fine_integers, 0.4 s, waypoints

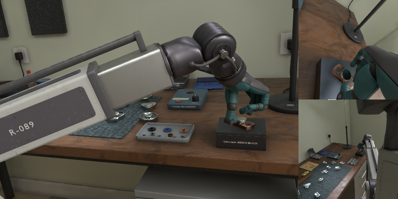R 504 -473 55, 1 0 -100, 92 -38 1, 21, tips 16 20 105, 17 76 105, 6 36 87, -9 32 78, -18 32 70. Base. Camera -171 -635 348, 81 50 -31, 49 -86 -10
50380,-47259,5489,26117,17453,134,2133,1632,1995,10538,1651,7640,10504,649,3615,8660,-872,3159,7843,-1846,3223,7050,0,0,0

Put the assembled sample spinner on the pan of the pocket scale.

50401,-47219,4668,26930,16248,-4,2125,1618,1963,10553,1710,7575,10511,573,3666,8608,-859,3106,7725,-1808,3244,7083,17,-6,1
